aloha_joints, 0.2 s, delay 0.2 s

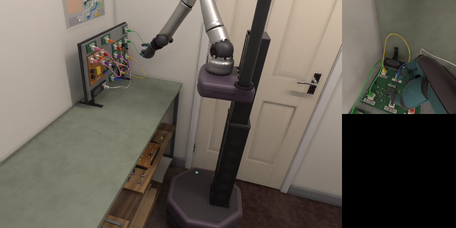R joints 47 40 24 115 35 -32 144, 544 -311 1135, 78 -63 -1, -1 0 -100, 17, tips 15 25 125, 15 69 125, 6 44 74, -10 40 66, -21 39 60. Torso joints 866. Base. Camera 120 1258 1667, 11 -84 -53, -98 -17 7
[0.816, 0.692, 0.413, 2.011, 0.608, -0.563, 2.508, 0.17, 0.015, 0.025, 0.125, 0.015, 0.069, 0.125, 0.006, 0.044, 0.074, -0.010, 0.040, 0.066, -0.021, 0.039, 0.060, 0.866, 0.000, 0.000, 0.000]

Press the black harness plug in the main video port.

[0.596, 0.812, 0.291, 1.698, 0.900, -0.461, 2.288, 0.17, 0.015, 0.025, 0.125, 0.015, 0.069, 0.125, 0.006, 0.044, 0.074, -0.010, 0.041, 0.066, -0.021, 0.039, 0.060, 0.866, 0.000, 0.000, 0.000]
